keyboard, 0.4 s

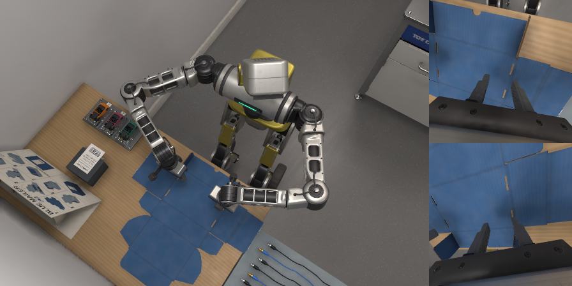R -188 1538 492, 17 98 -10, -82 20 54, 45. L -20 1538 380, -16 98 11, 82 20 -54, 45. Base. Camera 1615, -3 92 38, 100 3 0

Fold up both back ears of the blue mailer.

R> a108 f20 s40 i2 j4 L> d4 f21 s116 k2 l4
